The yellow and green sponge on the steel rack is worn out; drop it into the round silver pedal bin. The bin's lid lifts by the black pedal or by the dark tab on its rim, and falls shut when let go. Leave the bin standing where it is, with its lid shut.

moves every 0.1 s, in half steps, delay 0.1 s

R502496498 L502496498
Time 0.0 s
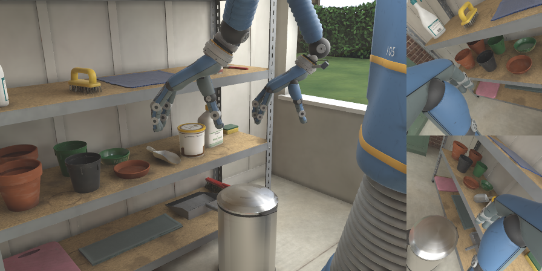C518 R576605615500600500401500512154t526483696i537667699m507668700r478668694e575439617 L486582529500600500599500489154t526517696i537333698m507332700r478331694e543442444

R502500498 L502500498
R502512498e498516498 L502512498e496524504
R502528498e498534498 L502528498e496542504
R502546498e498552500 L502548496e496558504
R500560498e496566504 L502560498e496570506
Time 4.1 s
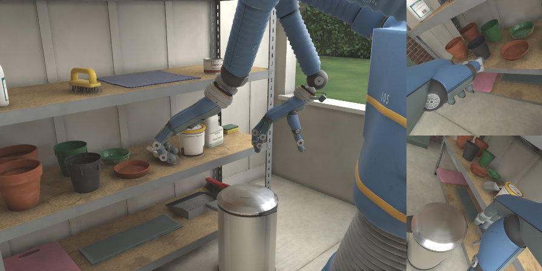C518 R577636615500600500401500511146t527489698i537660700m507661700r478661694e576469618 L486613529500600500600500490000t606348627i541370667m509365677r476374669e543473444

R551498563491512512500t500506501i500496500m500501500r500494500 L531518516506474494500
R568500585487516513500t500509501i500496501m500498500r500495500 L541526522506466492500
R583502602483518517500t500503500i500497500m500495500r500496500 L549534526508460490500
R591502609483518517500t500501499m500495500 L551536527508456490500
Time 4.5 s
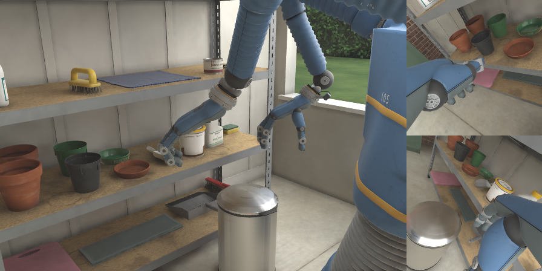C518 R585636627493600493402494519128t527499699i537652700m507655700r478653694e587473633 L492617532504600505600496507000t606348627i541370667m509365677r476374669e543476449

R595502613483520517500t500499499m500496500 L551538527510454491500
R595500613483520517500t500508501i500496501m500497500 L553538527511454489500
R597502613483520515500t500501500i500501500m500498500 L555538529511454489500
R597502613483520515500i500501500 L555538529511454489500
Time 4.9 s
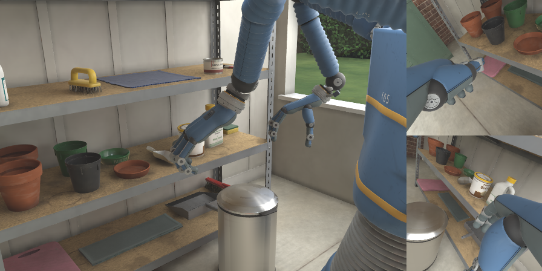C518 R599636645481597484405487529122t527502699i537649700m507651700r478652694e605480650 L500624537507599512594489533000t606348627i541370667m509365677r476374669e543483456

R597502613485522515500 L555538529511456489500e491570530
R595502613485522515500 L555538527511456489500e485580519
R591502609485520515500 L551536525509458488500e487578517
R583502596487518513500 L547532522509462488500e495564524
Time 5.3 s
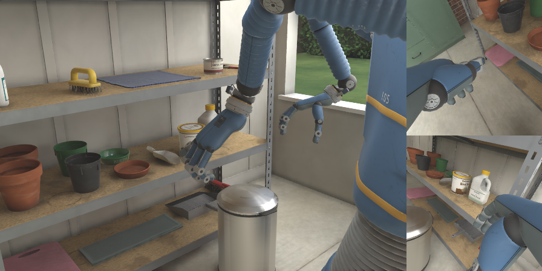C518 R613636663471593477411482541126t527499698i537650700m507651700r478652694e620489660 L509630543509598520582481555000t606348627i541370667m509365677r476374669e542492460

R566500577489514511500 L537524520508470490500
R547500552494512508500 L527516513506480494500
R525498529 L514508505504488496500
hold
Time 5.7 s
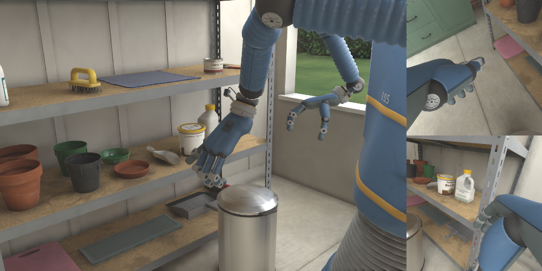C518 R621637673464589473414480548126t527499698i537650700m507651700r478652694e629495664 L514634546509596525572476565000t606348627i541370667m509365677r476374669e542497462

hold
hold
hold
hold
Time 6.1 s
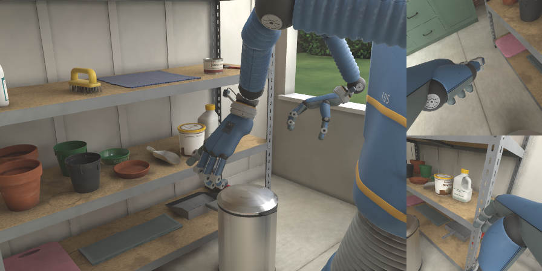C518 R621637674464590474415480548126t527499698i537650700m507651700r478652694e629495664 L514634546510596525571475566000t606348627i541370667m509365677r476374669e541498462

hold
R502494498
R500492498 L502494496
hold
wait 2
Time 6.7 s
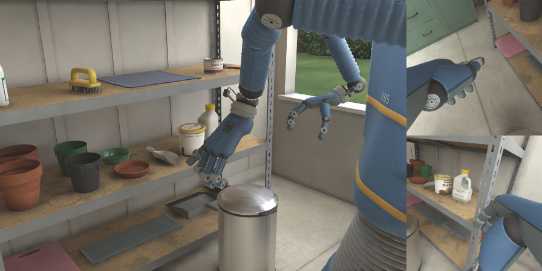C518 R621636674464590474415480548126t527499698i537650700m507651700r478652694e628494664 L514634546510596525571475566000t606348627i541370667m509365677r476374669e541497462

R502496498
hold
Rt500501500i500498500m500498500r500498500
R496498510t500510500i500490500m500489500r500489500 L504498502500498500500
R487498525500500502500t500511500i500489500m500488500r500488500 L506502506502492498500e496530504
R471500553498502502500t500510500i500496500m500495500r500495500 L513508511504482496500e490552500
R456500580498504504500t500503500i500496500m500496500r500497500 L521514513506472492500e490562502
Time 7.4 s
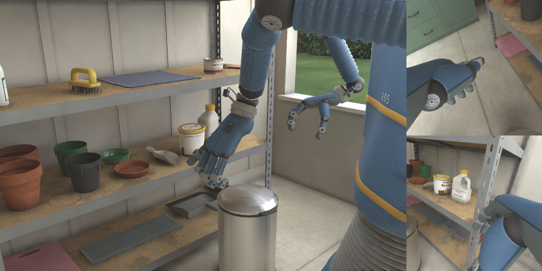C518 R619637677463589474415479548105t527509698i537641700m507640700r478641694e629495664 L515634547510596526568474568000t606348627i541370667m509365677r476374669e541500462

R443498603498506504500t500498500i500499500m500499500r500498500 L531520514508464490500
R434496615498506506500t500505500i500495500m500497500 L535522516510458491500
R428496619498506506500t499500500i500499500m500499500 L537524516510456491500
R424496614498508506500t500507500i500496500m500497500 L539522518511456489500
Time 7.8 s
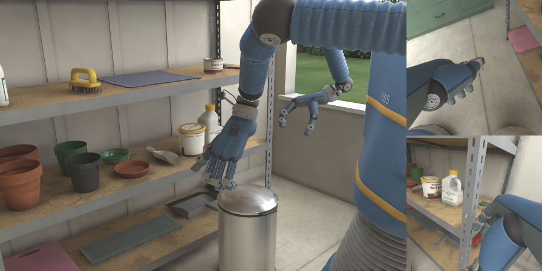C518 R607637697460587471417479551100t527512698i537637700m507638700r478639694e629497665 L521639550508594534548467581000t606348627i541370667m509365677r476374669e540507462

R419496606498508506500t500499500i500501500m499500500 L539524518511456489500
R411494596500510506500i500501500m500501500 L537522518511456489500
R406494587500510506500m500501500e518526509 L539524518511456489500
R404494581500510506500 L537522518511456489500
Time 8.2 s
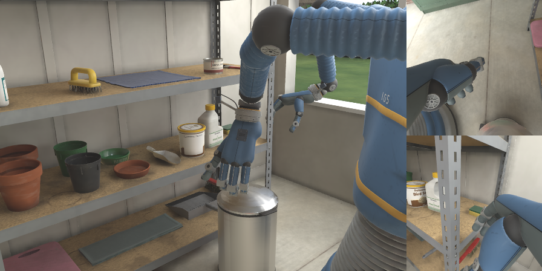C518 R592638712457585468419479554101t527512698i537638700m507638700r478639694e631501666 L526643554504591541523460589000t606348627i541370667m509365677r476374669e540513464

R404494579500510506500 L539522518511456489500
R402494579500510506500 L539522518511456489500
R402494579502510508500 L539524518511458489500
R402494579502510508500 L539524518511458489500
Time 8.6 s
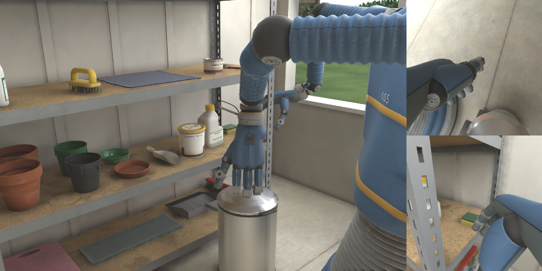C518 R575638724454582467421478558101t527512698i537638700m507638700r478639694e632506667 L532647558498589546498454589000t606348627i541370667m509365677r476374669e541518465

R412494572502510506500e516562509 L537520518510460491500
R423494564500510506500e514564507 L533518516508464490500
R429492559502510506500e506562504 L529514513508468492500
R437492555502510506500 L527514511506472492500
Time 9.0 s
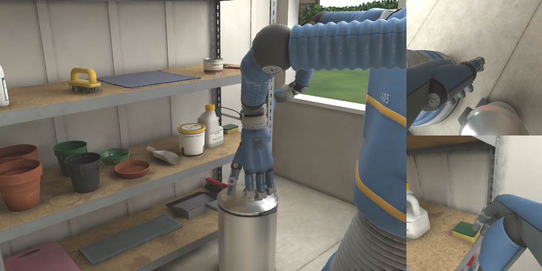C518 R563638734451581467423478560101t527512698i537638700m507638700r478639694e634516668 L536650561493587549480451585000t606348627i541370667m509365677r476374669e541523465

R439494551502510506500 L525514511506472492500
R442494545 L523512511506474492500
R448496538500508504500 L522510509506478494500
R456496530 L518508507504482494500
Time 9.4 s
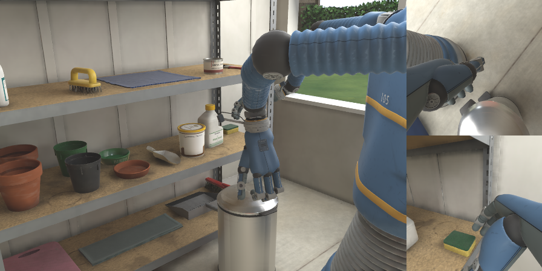C518 R553637742448579467425477563101t527512698i537638700m507638700r478639694e630525667 L540652563488586550465449579000t606348627i541370667m509365677r476374669e541526464

R473496519 L514504505504488496500
hold
hold
hold
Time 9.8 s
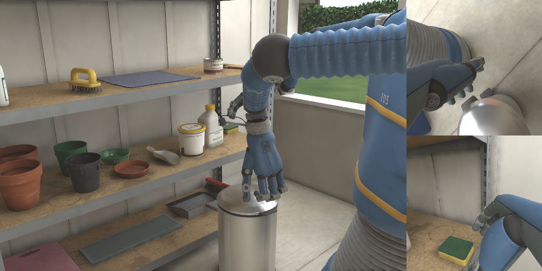C518 R549638745447579468427477564101t527512698i537638700m507638700r478639694e628530666 L541653564487585551460448576000t606348627i541370667m509365677r476374669e540527464

R502494494502502502500
hold
hold
hold
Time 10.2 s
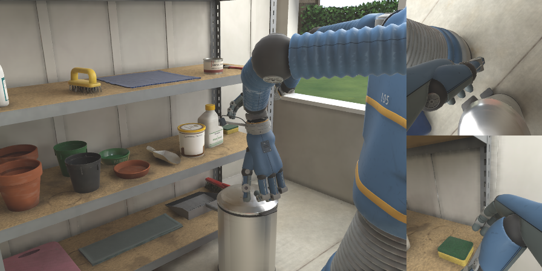C518 R549638745447579469427476564101t527512698i537638700m507638700r478639694e628529666 L541653564487585551460448576000t606348627i541370667m509365677r476374669e540527464

R491496490t500506500i500493500m500492500r500492500 L500506494502496496500
R479502481t500511500i500489500m500488500r500488500 L501516488502492492500
R461512470t500511500i500489500m500488500r500488500 L499536480507484486500
R450520463500502500500t500510500i500488500m500488500r500488500 L499552472509478480500
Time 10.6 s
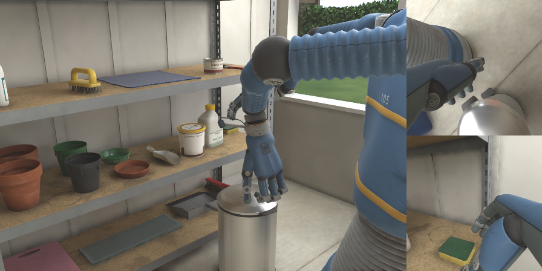C518 R545640742446578469427476564078t527522698i537626700m507626700r478626694e627529666 L541657562488585552454449572000t606348627i541370667m509365677r476374669e540530462

R442524457t500509500i500488500m500488500r500488500 L500564466511472475500
R440524457t500509500i500488500m500488500r500488500 L498570462513470473500
R448520461500502498500t500509500i500494500m500495500r500495500 L500576460513470473500
R459514470t500504500i500499500r500495500 L500582460513472475500
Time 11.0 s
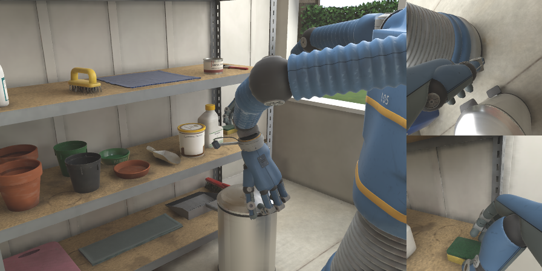C518 R537644737446579469428476565056t527532698i537614700m507613700r478614694e621530664 L541667557492583556437452561000t606348627i541370667m509365677r476374669e537542451

R475506481t500502499i500497499m500498499r500493500 L502592464511478479500
R489502487t500505498i500494499m500495499r500492500 L501600472507486486500
Rt500508498i500492499 L501602488504492492500
Rm500496500 L498594506
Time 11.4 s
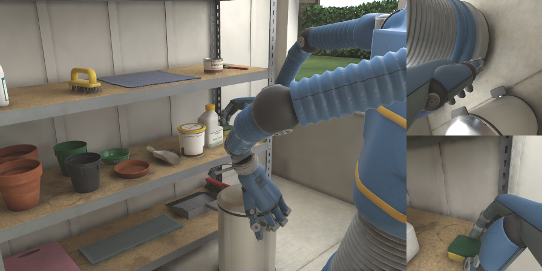C518 R534646735447579470428476565048t527536697i537608699m507611699r478607694e619530664 L541683553494580559427457552000t606348627i541370667m509365677r476374669e540557445

Rt500506500i500497500m500496500 L495570528
Rt500505500i500498500r500498500 L490544540
Rt499505500i500498500m500496500r500497500 L490518542
Ri500498500m500495500r500496500 L492504534
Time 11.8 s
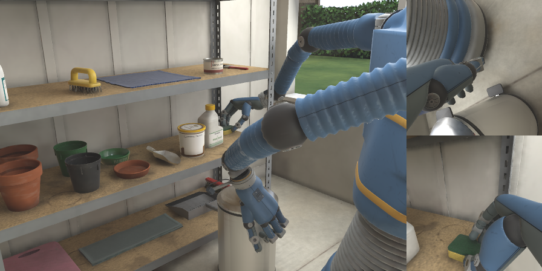C518 R534645735446579470428476565041t528540697i537605699m507609699r478606694e619529664 L540693558495580560426457551000t606348627i541370667m509365677r476374669e546565452

Rt499502500 L497498520
Rt499501500r500496500
Rt499501500r500496500
R502498494t499501500
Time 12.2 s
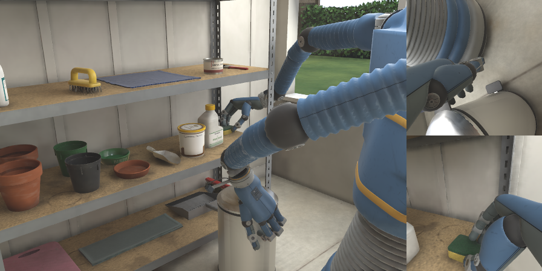C518 R534645735446579470428476565041t527539698i537603699m507607699r479603694e619529664 L539693561494580559426457551000t606348627i541370667m509365677r476374669e547566455

Rt499500500i500501501
hold
Rr499497499
hold
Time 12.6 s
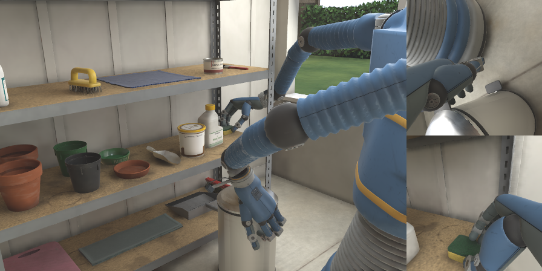C518 R533645735446579470428476565043t527537698i537605700m507607699r478603694e619529663 L539693561494580559426456551000t606348627i541370667m509365677r476374669e547566455

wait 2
R506492496
R508484498
R516470503
R522456507e516488507
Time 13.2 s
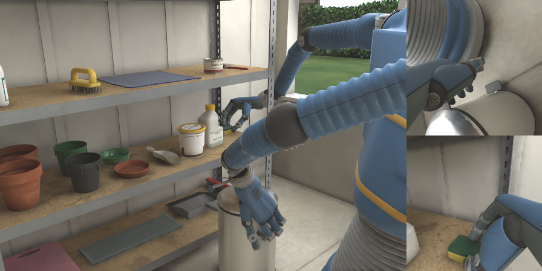C518 R534644735446579470428476565043t527537698i537605700m507607700r478600693e620528664 L539693561494580559426456551000t606348627i541370667m509365677r476374669e547566455

R526452509
R526456509
R516470505m500498500r500499500
R510482500
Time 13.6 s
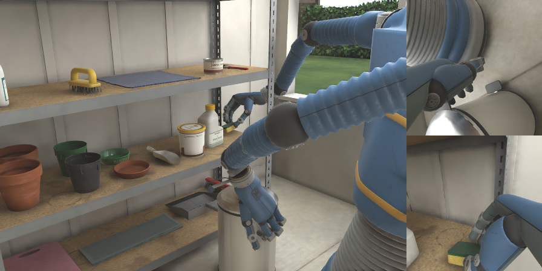C518 R538638737447579470428477565042t527538698i537605700m507606700r478600693e624522665 L539693561494580559426456551000t606348627i541370667m509365677r476374669e547566455

hold
hold
hold
Ri500499500
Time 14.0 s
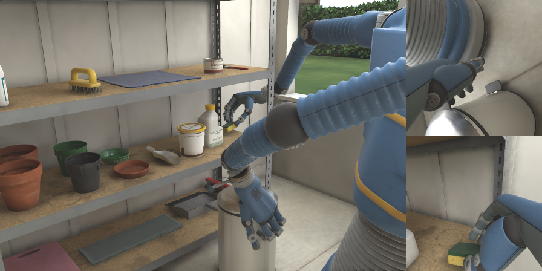C518 R538638737447579469428477565042t527538698i537605700m507605700r478599693e624522665 L539693561494580559426456551000t606348627i541370667m509365677r476374669e547566455

hold
R504490496
R504488494m500498500
hold
Rr500499500
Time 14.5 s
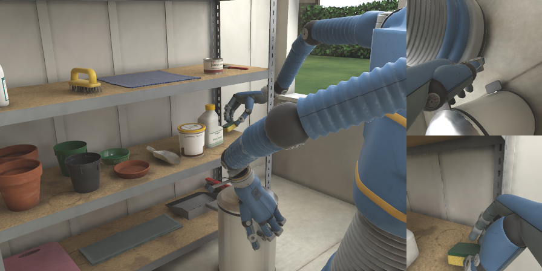C518 R538638737447579469428477565041t527538698i537604700m507605700r478599693e624521666 L539693561494580559426456551000t606348627i541370667m509365677r476374669e547566455

Rt500502500
Rm500498499
hold
Ri500499500
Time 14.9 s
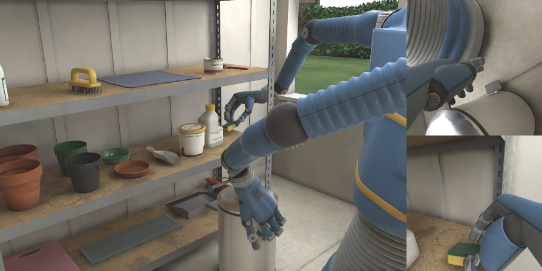C518 R538637737447579469428477565040t527538698i537604700m507604700r478598693e624521666 L539693561494580559426456551000t606348627i541370667m509365677r476374669e547566455

R502494496502498500500
R502496496504492498500t500502500
R504500494510484494500r500499500
R504504490514476491500m500498500
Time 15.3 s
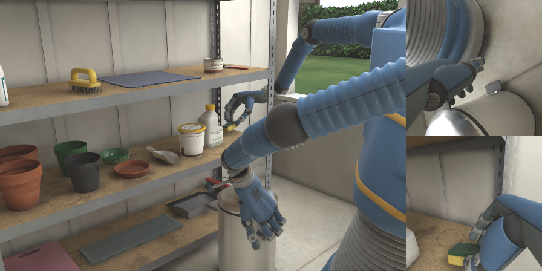C518 R539638737449580469425476562039t527539698i537603700m507604700r478598693e623523665 L539693561494580559426456551000t606348627i541370667m509365677r476374669e547566455

R505508488519470489500
R505510486521468489500t500502500
R507514486519470489500i500499500m500497499r500499500
R507516488516476491500
